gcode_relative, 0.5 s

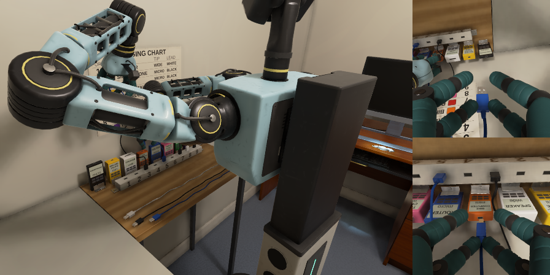R 499 142 137, 32 4 -95, -13 99 0, 27, tips 19 -22 131, 19 22 131, -19 8 131, -19 -8 131. L 380 291 369, 34 10 -94, -2 99 10, 17, tips 18 17 131, 19 -17 131, -19 -11 130, -19 16 131. Base. Camera -322 557 579, 68 -60 -42, -65 -76 5

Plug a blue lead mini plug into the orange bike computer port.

T1 G91 G1 X6.1 Y1.1 Z-6.2 A0.0 B-0.1 C-0.2 S27.5
T2 G91 G1 X0.1 Y6.8 Z-7.9 A-3.7 B-2.3 C4.6 S17.3
